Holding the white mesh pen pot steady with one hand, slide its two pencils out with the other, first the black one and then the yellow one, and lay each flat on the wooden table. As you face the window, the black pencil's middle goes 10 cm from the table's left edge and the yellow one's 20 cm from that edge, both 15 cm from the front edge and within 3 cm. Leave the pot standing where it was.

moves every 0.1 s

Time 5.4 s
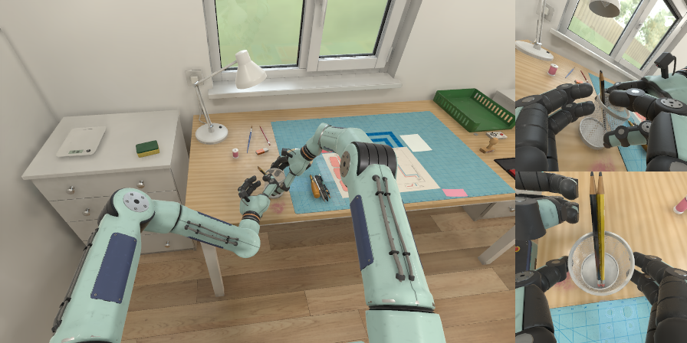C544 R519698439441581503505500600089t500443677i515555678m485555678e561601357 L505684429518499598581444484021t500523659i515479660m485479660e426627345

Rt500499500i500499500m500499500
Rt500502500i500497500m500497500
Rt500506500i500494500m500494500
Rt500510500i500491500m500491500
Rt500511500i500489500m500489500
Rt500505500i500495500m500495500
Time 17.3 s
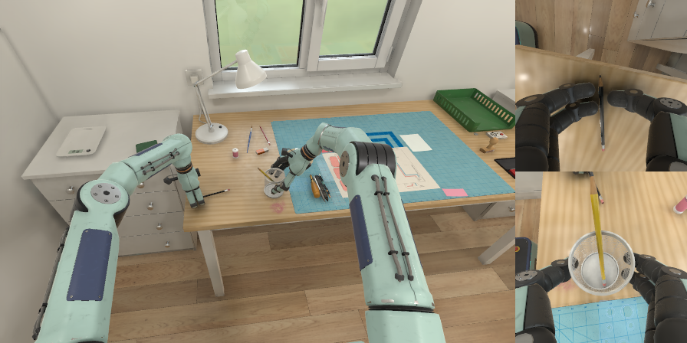C544 R519697439441581503505500600072t500451677i515545678m485546678e560600357 L439712428508600503463500593015t500521658i515481660m485484659e415618343

L504487500501501500500i500492501m500495501
L507484501503504502500i500498500
L509484501504507504500i500502500
L512484501506511505500m500499500
L514485500508513506500m500499500
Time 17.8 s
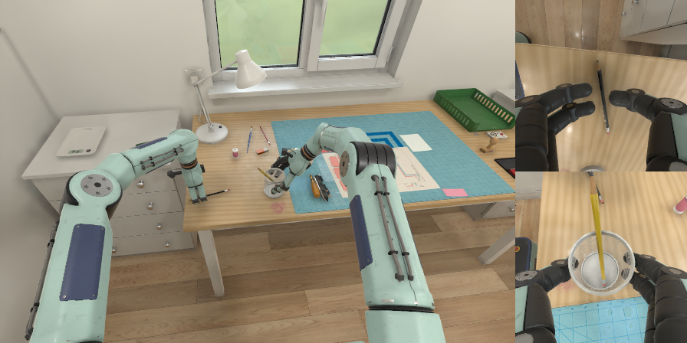C544 R519697438441581503505500600072t500451677i515545678m485546678e560600357 L444704429503599510475491596021t500523659i515478660m485480660e414610342

L514486500509514507500
L515487500510515507500
L516488500510515507500
L517489500510514506500
L518490500510514506500
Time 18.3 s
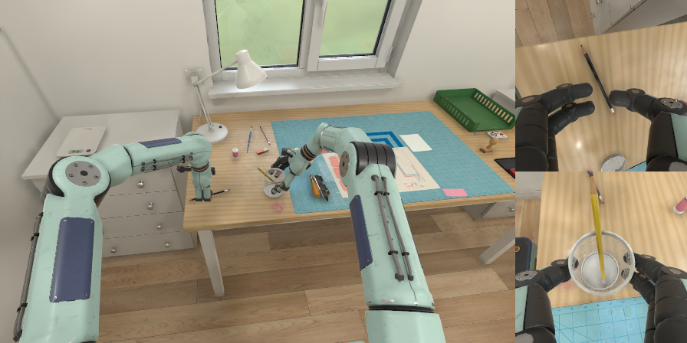C544 R519697439441581503505500600072t500451677i515545678m485546678e560601357 L452698430496596528503472596021t500523659i515479660m485479660e413598340

L517490499511514506500
L518490499512513506500
L519490498512513506500
L521491498512513506500
L520491498512512506500e503488497
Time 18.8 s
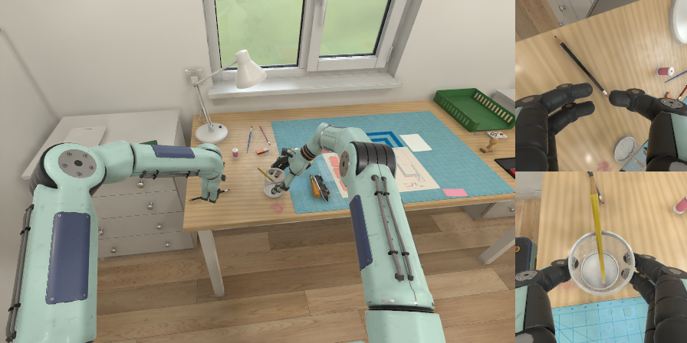C544 R519697439441581503505500600072t500451677i515545678m485546678e560601357 L462693429495587550530454584021t500523659i515479660m485479660e415588337

L521491498513512505500
L522492498514511505500
L523493498514511506500
L524493498515510507500
L525493497516509507500
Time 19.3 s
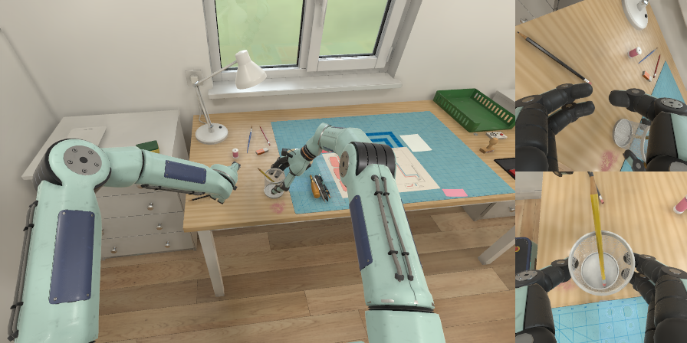C544 R519698439441581503505500600072t500451677i515545678m485546678e560601357 L474689429498571570550440562021t500523659i515479660m485479660e418585337

L526493497516508507500
L526493498516507507500
L527494497516506507500
L527494497517505508500
L528495497517504509500
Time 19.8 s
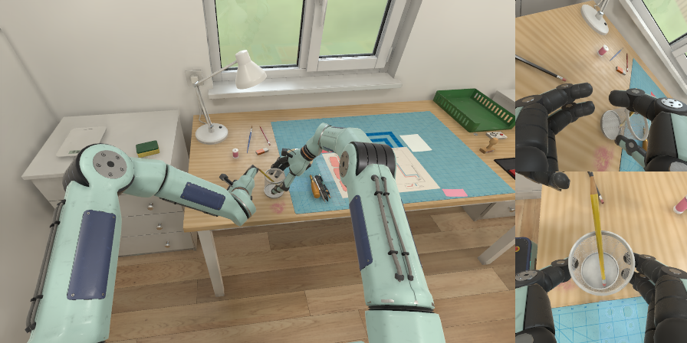C544 R519698439441581503505500600072t500451677i515545678m485546678e560601357 L488684428499547588565433537021t500523659i515479660m485479660e426591341

L528496497517503509500
L528496498516503509500e528526509
L527497499516502510500
L525499500516501510500
L521500501514501510500
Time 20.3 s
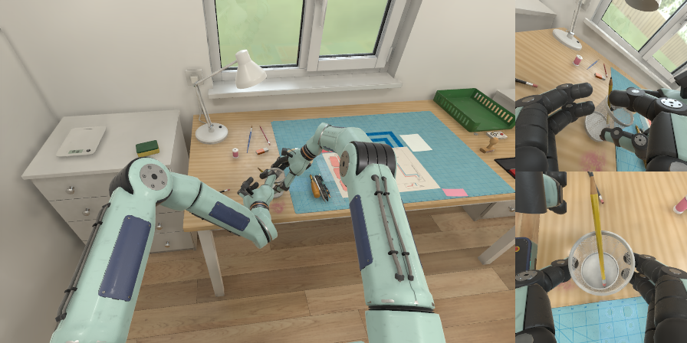C544 R519697439441581503505500600072t500451677i515545678m485546678e560600357 L503682427498521598577438515021t500523659i515479660m485479660e441603345

L515501504511501508500
L508502507507500505500
L503503508503500503500
L501501505
hold
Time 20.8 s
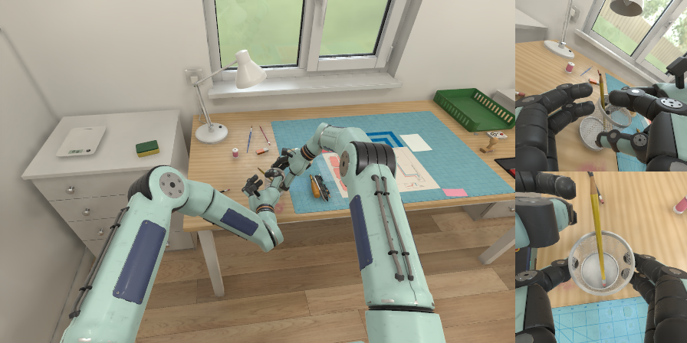C544 R519697439441581503505500600072t500451677i515545678m485546678e560600357 L506682430497512599582443509021t500523659i515479660m485479660e448610346

hold
L500500501
L500501506500497500500
L500502511500495500500
L501503514500493499500
L501502515500492499500t500498500i500502500m500502500
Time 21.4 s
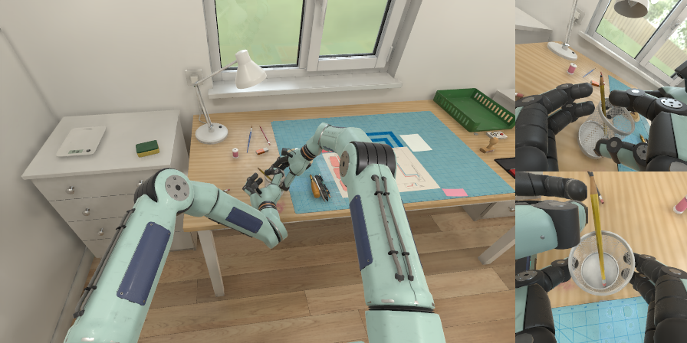C544 R519697439441581503505500600072t500451677i515545678m485546678e560600357 L506683434491512599580442514021t500523659i515479660m485479660e452612346

L500502513t500499500m500501500
L499501509500498500500t500497499i500503499m500502499
L499500504t500501500i500501500m500500501
Lt500499499i500501499m500501499
L500500500t500500501i500501500m500501500
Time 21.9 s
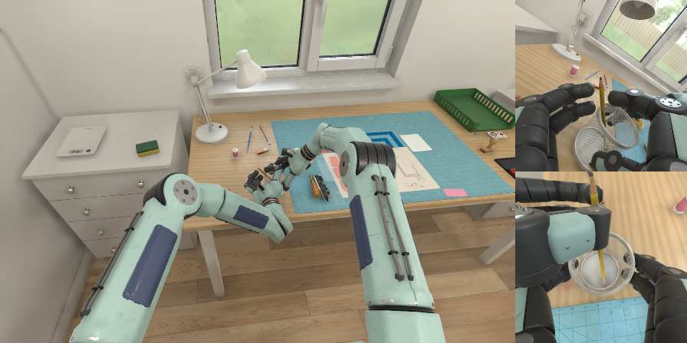C544 R519697439441581503505500600072t500451677i515545678m485546678e560600357 L506684438486512598579442518018t500521658i515481660m485481660e455615346

Lt500499500
Lt500497499i500502499m500502499
Lt500497500i500502500m500502500
Lt500496500i500504500m500504500
Lt500496501i500504501m500504501
Li500504501m500504501
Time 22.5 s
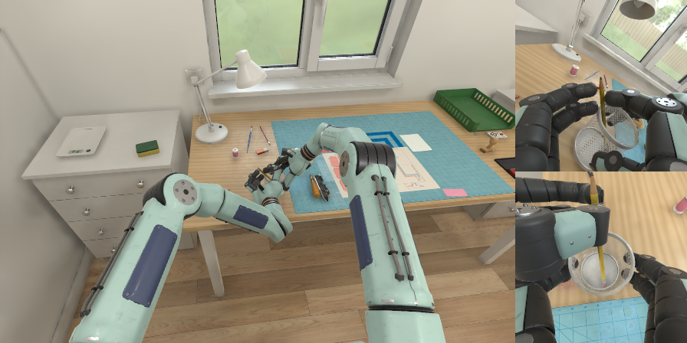C544 R519697439441581503505500600072t500451677i515545678m485546678e560600357 L506684438486512598579442518008t500516659i515486660m485485660e455615346

Lt500496500i500505500m500504500
Lt500502500i500505500m500505500
Li500502500m500505500
Li500500499m500505500
Lt500497499i500501499m500500499
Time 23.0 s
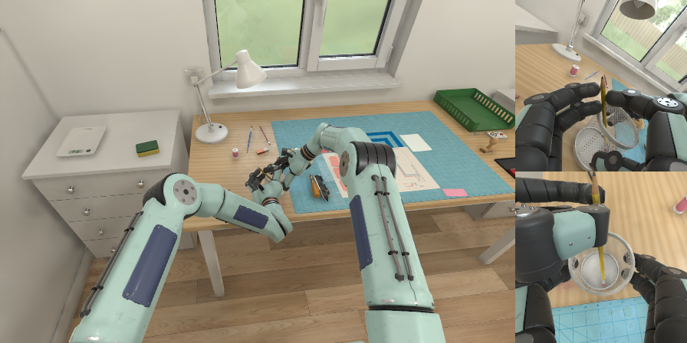C544 R519697439441581503505500600072t500451677i515545678m485546678e560600357 L506684438486512598579442518005t500518659i515489660m485491661e455615346

Lt500494498i500503499m500500499
Lt500493497i500504498m500501498
Lm500503498
L499499500i500505498m500504498
L497496499
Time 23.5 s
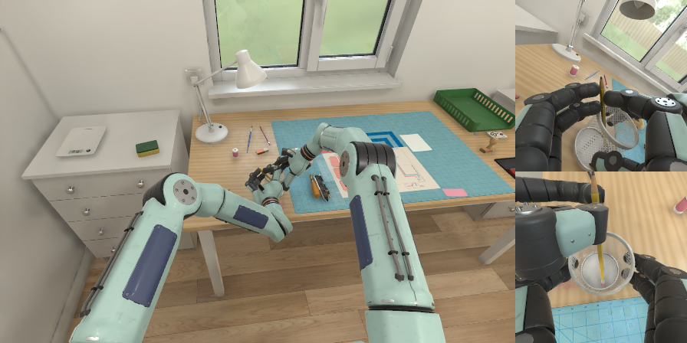C544 R519697439441581503505500600072t500451677i515545678m485546678e560600357 L505683438486512598579442518002t500515658i515490660m485490660e454615346

L494491499
L490485498
L487480497
L484473497
L481468496
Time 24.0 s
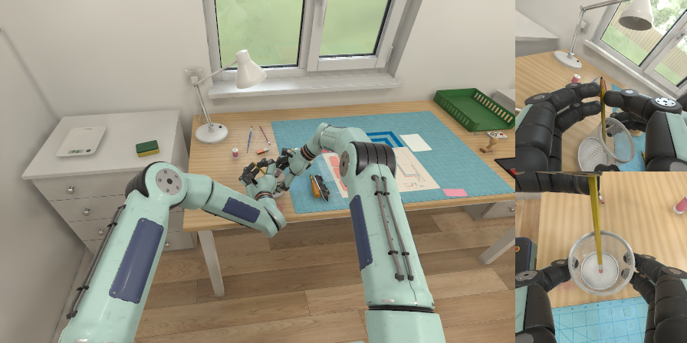C544 R519697439441581503505500600072t500451677i515545678m485546678e560600357 L500675437486512598579442518002t500515658i515490660m485490660e448607346

L480465496
L481465496
L484467497
L486471497
L490478498
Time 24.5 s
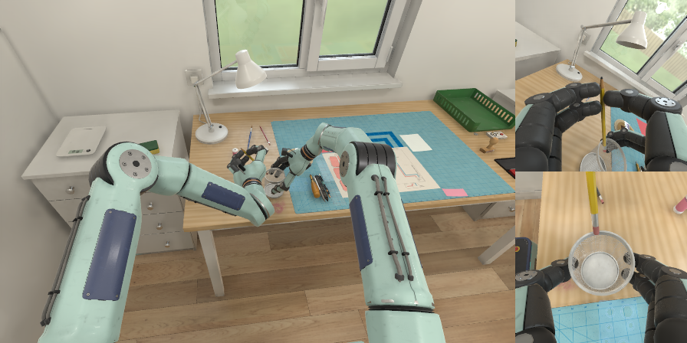C544 R519697439441581503505500600072t500451677i515545678m485546678e560601357 L490656435487512598579442518002t500515658i515490660m485490660e438591342

L494485499
L498492500
hold
hold
hold
L499501499500498498500
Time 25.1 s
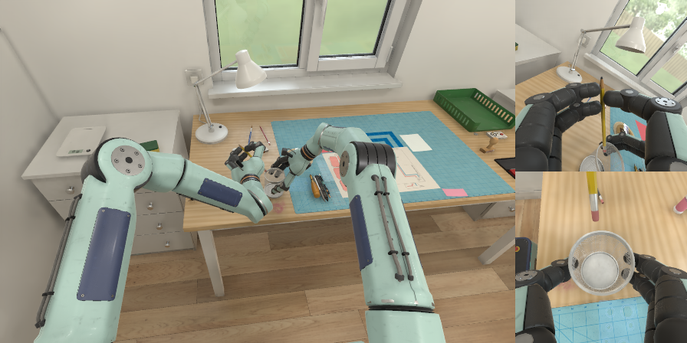C544 R519697439441581503505500600072t500451677i515545678m485546678e560600357 L489653435486512598579442518002t500515658i515490660m485490660e436588341

L498503499499495495500
L497506499498492491500
Rt500507499i500496500m500495500 L496508499497490488500
Rt500502500i500499500m500498500 L496509498496489487500
Rt500499500i500501500m500501500 L495510497495489486500
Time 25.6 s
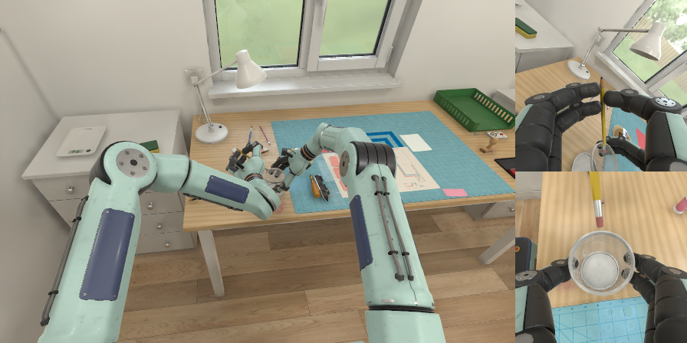C544 R519697439441581503505500600073t500451677i515546678m485546678e560600357 L487657434475520595565431532002t500515658i515490660m485490660e438591342

L496510497496489486500
Rt500499500i500501500m500501500 L495510498496488486500t500496499i500505497
Rt500499500i500501500m500501500 L496511498495488486500
Rt500497500i500503500m500503500 L496510497495488485500
Rt500493500i500507500m500507500 L495510497495488485500
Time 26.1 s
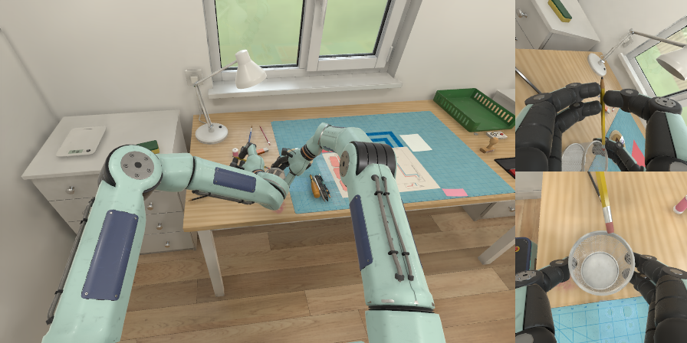C544 R519697439441581503505500600077t500449677i515548678m485548678e560600357 L485663433463536586537421549002t500515659i515491660m485490660e439594343

Rt500491500i500510500m500510500 L495510497495489486500
Rt500490500i500512500m500511500 L495511497495489486500
Rt500494500 L496512497495489485500
L495512498494489485500
L495511498494489485500e493505501
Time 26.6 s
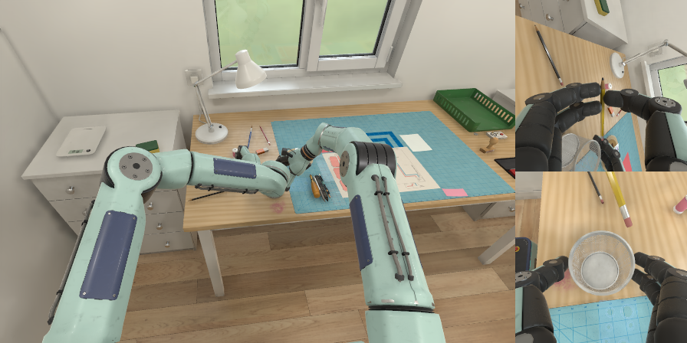C544 R519697439441581503505500600101t500438677i515561678m485561678e560600357 L482670431459554573504420560002t500515659i515491660m485490660e439595343

R502496500 L495511497494489486500e492506501
R505492499 L495512497494489486500e492507501
R510487499 L494513497493489486500
R512484499 L494514497493489485500
R513483500 L495514497493489485500
